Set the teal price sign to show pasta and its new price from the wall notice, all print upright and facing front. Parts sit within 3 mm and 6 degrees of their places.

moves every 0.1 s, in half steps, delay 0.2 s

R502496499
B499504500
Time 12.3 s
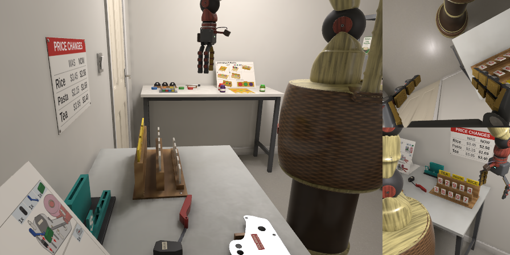C517 R519530552501600500470500405132e585388513

B495513500
B491525500
B487535500
B485542500
B484544500
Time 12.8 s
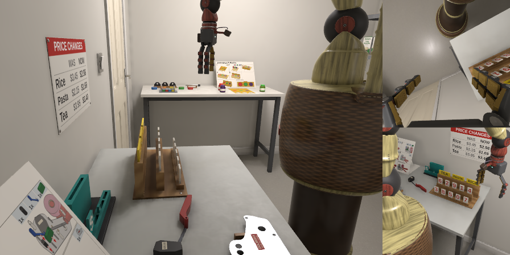C517 R519530548501600499470499405132e585388508

B485542500
B487535500
B491524500
R503500510 B496512500
hold
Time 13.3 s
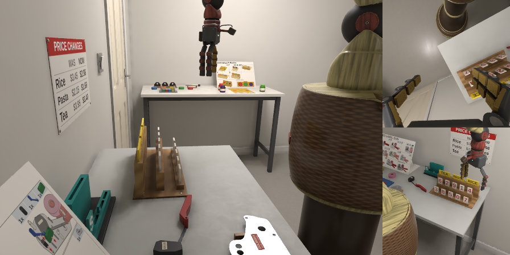C517 R520529523501600500470500405132e586388486

hold
hold
hold
hold
hold
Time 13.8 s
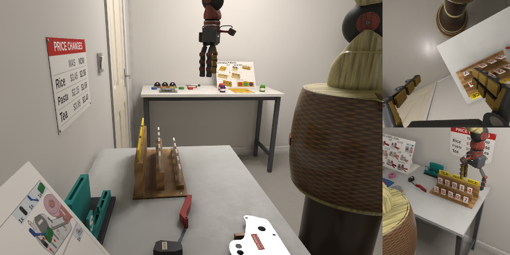C517 R520530522501600499470500405132e586388483

hold
hold
R489504491500486500460
R477510478500472500460
R469514468500462500460
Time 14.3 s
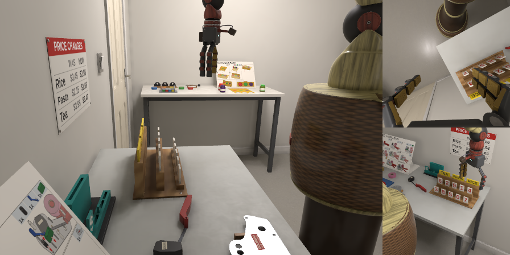C517 R520530521501600500471500404132e586388483

R469514468500462500500
R469516468501462502500
R468516470501462502460
R468514470499462502460
R470514471498462501460
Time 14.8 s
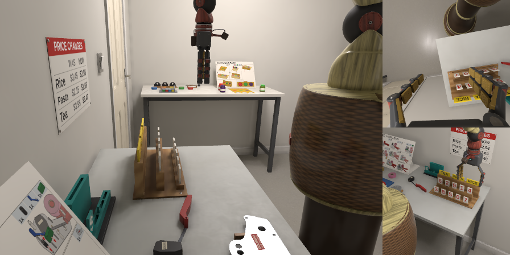C517 R511534514501600500503500400116e579391481

R468516472498462501460
R468516472501462502460
R470518469501462502460
R470516471501462502460
R470518471498462501460
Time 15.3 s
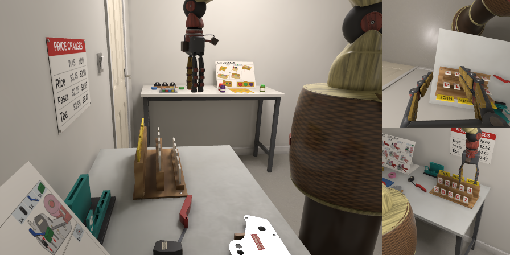C517 R502539506501600500537500407070e572395480

R471518473498462501464
R468518472501462502500
R470520471501462502500
R470520471501462502500
R471520473498462501500
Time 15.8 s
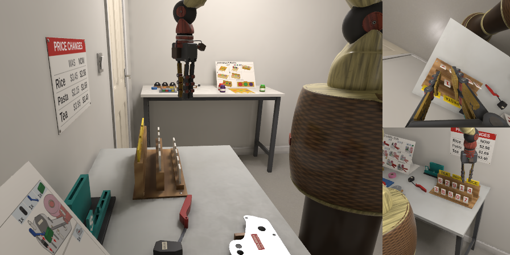C517 R494544500501600500564500423029e565400477

R472520475498462501500
R472522475499462502500
R472522475501462502500
R473522475501462502500
R473524475500462500500
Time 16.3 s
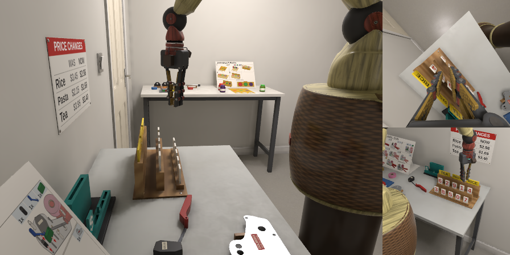C517 R485551492501600500588500452020e557405475

R474528477498462501500
R474530477499462502500
R477530480501462502500
R480532481501462502500
R482534481501462502500
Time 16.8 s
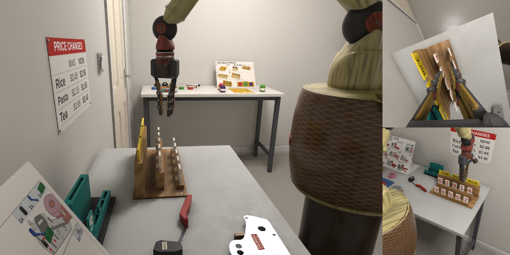C517 R477559485501600500599499485020e550412472

R485536486499470502500
R489534491498478501500
R495528497500488500500
R499518498
hold
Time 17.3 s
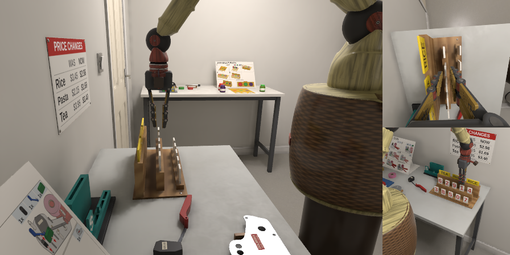C517 R473569481501600500599499512020e543420471

R504498501
hold
hold
hold
hold
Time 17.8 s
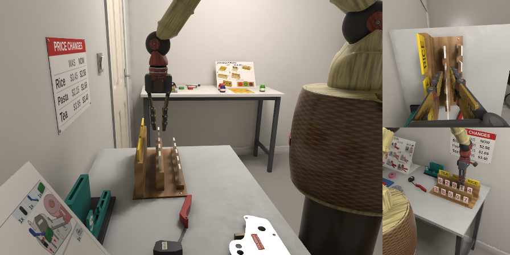C517 R473571481500600500599500513020e542422471

R504494501
hold
hold
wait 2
R502510499
R499526498
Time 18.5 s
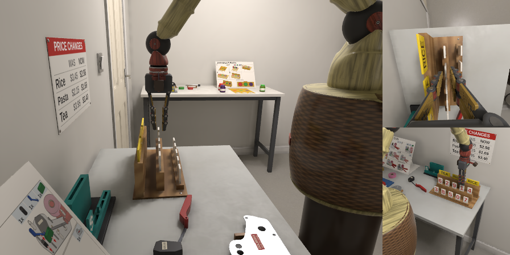C517 R473570481500600500599500513020e542422471

R501542498
R500546500
R502538501
R504526501
R502510501499500502500
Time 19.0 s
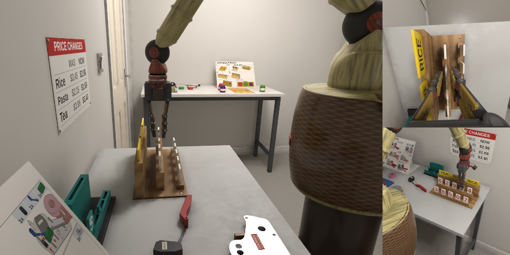C517 R472578481501600500599499513020e539427471

hold
hold
hold
R502496501500500500480
hold
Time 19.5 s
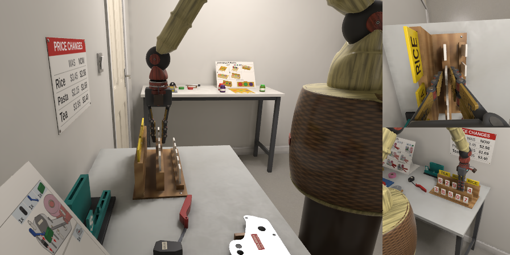C517 R472582481500600500599500513020e538430471

hold
hold
hold
hold
hold
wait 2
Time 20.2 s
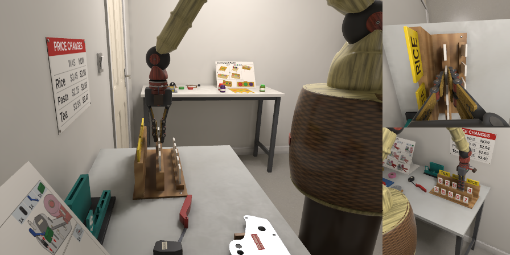C517 R472582481500600500599500513006e538430471

hold
R504494501
R504480501
R502460501
R502436501
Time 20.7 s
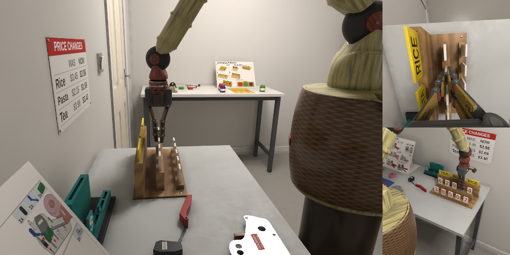C517 R472582481500600500599500513005e538429471

R501418498
R499410482
R492412461
R483426432
R476442409
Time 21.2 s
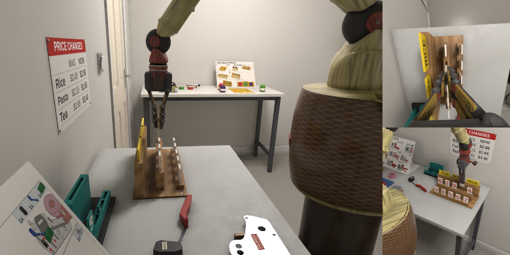C517 R472566479499600500599501513005e544419469

R474464393
R472476389498502501500
R474488389
R472494389
R474500389
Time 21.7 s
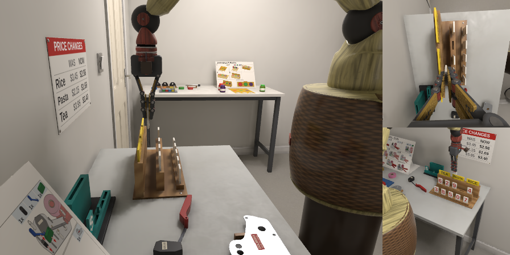C517 R467554459500600501599500513005e546414457

R474506389
R474512389498502501500
R472518389
R473520391
R476526392
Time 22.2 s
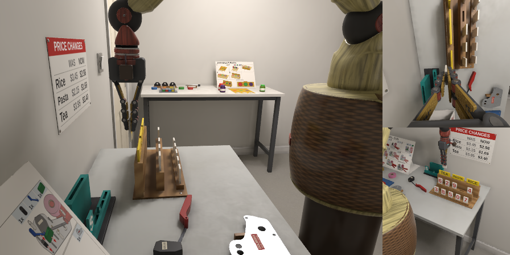C517 R458555427500600501599500511005e541421442

R476530392
R474536395
R477544403499502502500
R480552414
R486558435
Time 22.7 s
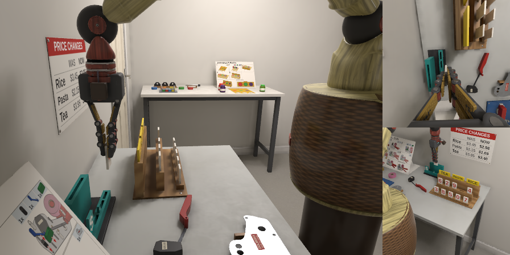C517 R451562401501600501599499511005e535436426

R492558459
R497556484
R501548498
R503534503
R503518503
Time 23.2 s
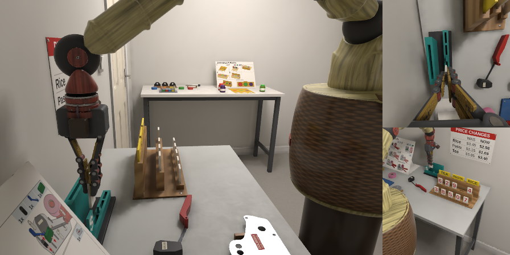C517 R446579383500600501600500510005e530454417

R502506501
hold
hold
hold
hold
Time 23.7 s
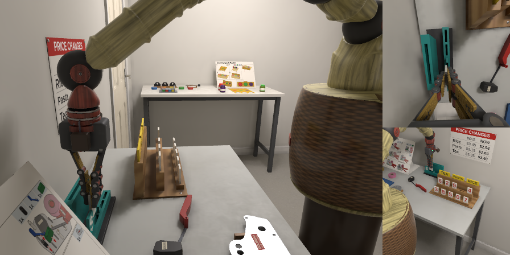C517 R446584383500600500600500510005e529458417

hold
hold
R505494503
hold
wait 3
R506500505
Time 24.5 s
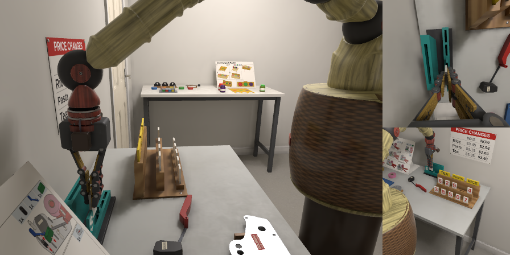C517 R446584383500600500599500510005e530457417

R508504506
R508508506
R505508503
R504508501
R504508501
R502508501
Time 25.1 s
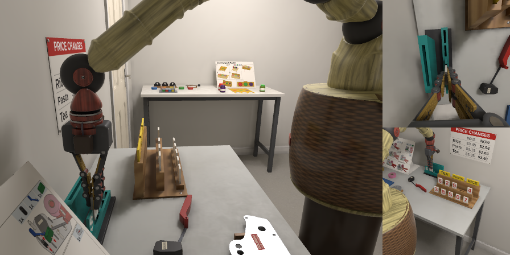C517 R447586384500600500599500510005e529458417

R502508501
R502510501
R502512501
R503512503
R502508501
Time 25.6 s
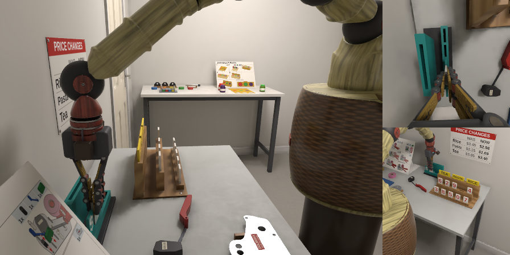C517 R447590384500600500599500510005e529461417

hold
hold
R504498501500500500515
hold
hold
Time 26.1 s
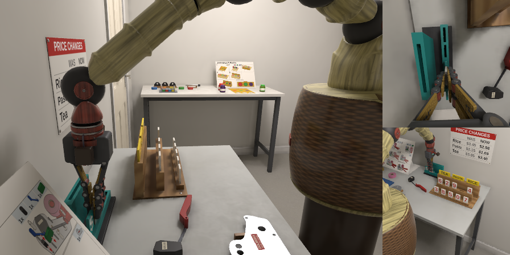C517 R447592384500600500599500510005e528463417

hold
hold
hold
hold
R503494503
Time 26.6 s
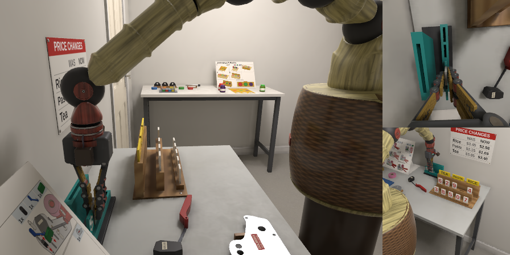C517 R447592384500600500599500510010e528463417

R503492503
R503480503
R502460501
R505436503
R509420508
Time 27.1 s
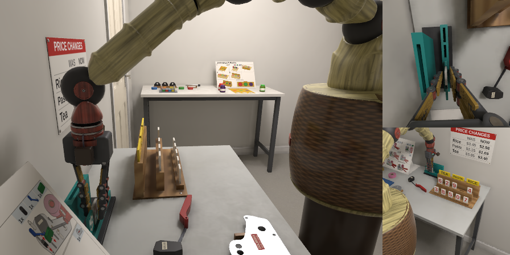C517 R447592384500600500599500510021e529462417

R517406522
R527400540
R538408562
R547426580499498498500
R557446589
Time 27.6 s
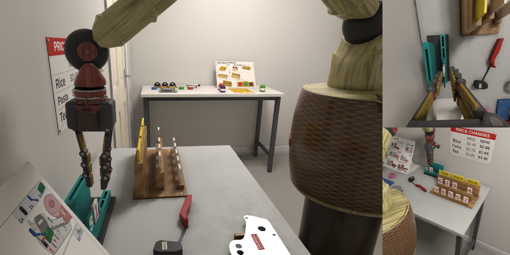C517 R449572388499600500599501510021e533444420

R558460595
R561476596
R562490600502498499500
R564506600
R561518596
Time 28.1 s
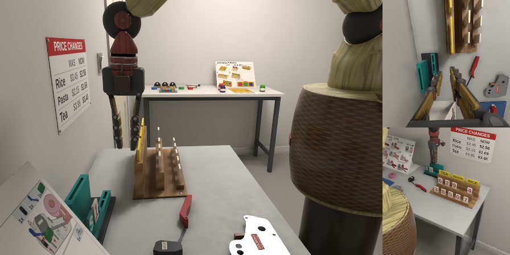C517 R463559410499600499599501511021e543422433

R553534584
R544550570
R528562544
R515568521502498499500
R506562506
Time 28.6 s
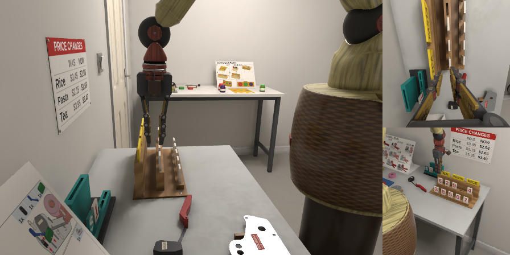C517 R477566432499600499599501512021e547417444

R505550503
R502530501
R505518503
hold
R502500501
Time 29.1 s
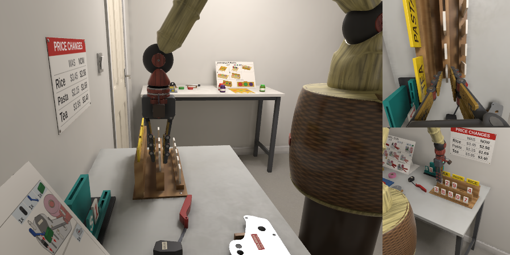C517 R478581434500600500599500513021e541426444

hold
hold
hold
hold
R505496503
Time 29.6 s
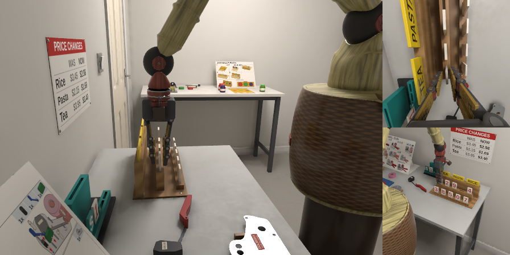C517 R478582434500600500599500513021e541427444

R506496505500502500479
hold
hold
hold
hold
hold
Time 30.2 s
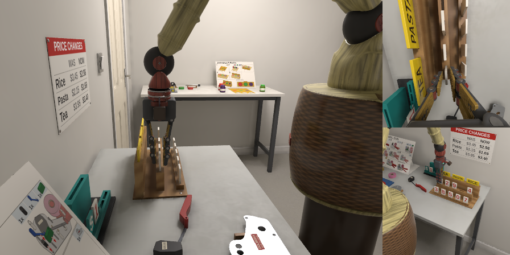C517 R479582435500600500599500512017e541427444

hold
hold
hold
hold
R504494501
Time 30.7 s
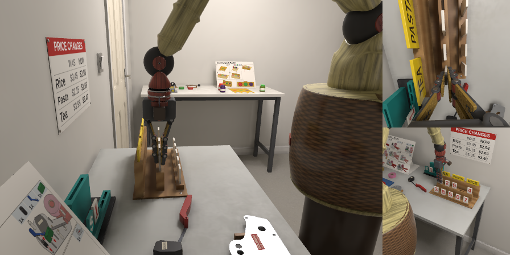C517 R479582435500600500599500512005e541427444

R504480501
R502460501
R500434500
R497416497
R487404483
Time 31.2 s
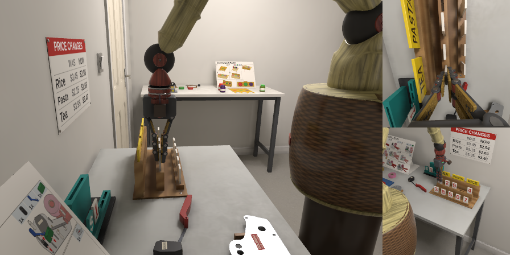C517 R479579435500600500599500512005e542424444

R474400468
R455414449499500498500
R440438435
R431474425
R425502418500502500500
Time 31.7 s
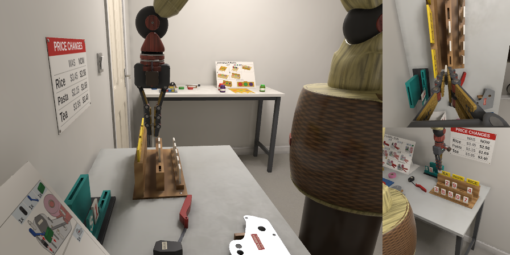C517 R475558430499600500599501512005e549414442

R430532421
R434550426
R446570439
R455578449
R468582464497502503500
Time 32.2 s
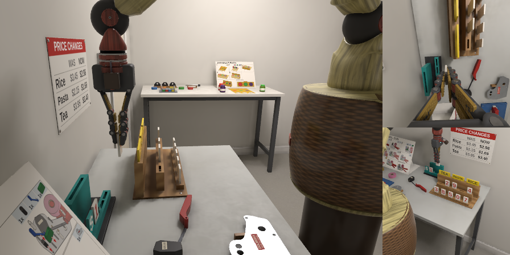C517 R454559409502600501599498511005e538429432

R480578475
R492566488
R496552495
R500534500
R502522501
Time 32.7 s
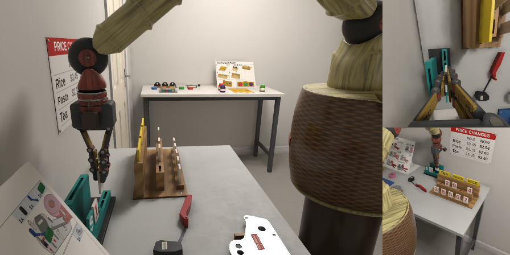C517 R446580400502600500599498510005e529450426

R503508503
hold
hold
hold
R502500501
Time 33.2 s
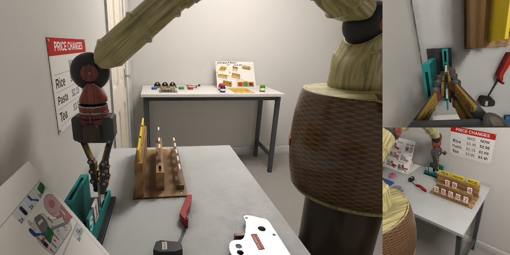C517 R445586399500600500600500510005e528455426

R502504499
R502508499
R502506501
R503506503
R503508503
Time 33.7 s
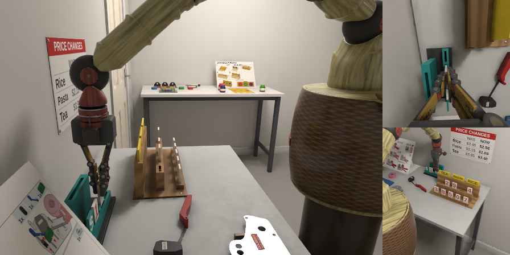C517 R445588399501600500600499510005e528456426

R504512501
R504512501
R502510501501500502500
R502508501
hold
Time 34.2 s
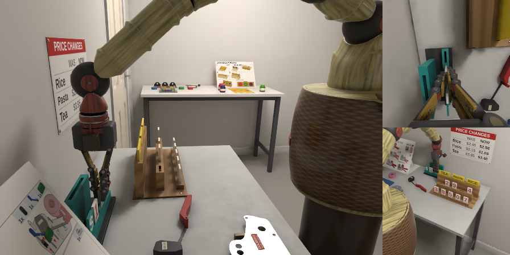C517 R445591399500600500600500510005e527459425

hold
R502498501500500500515
hold
hold
hold
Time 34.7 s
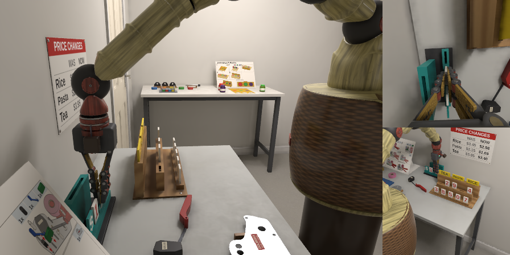C517 R445592399500600500599500510005e527460425

hold
hold
hold
hold
R505492503
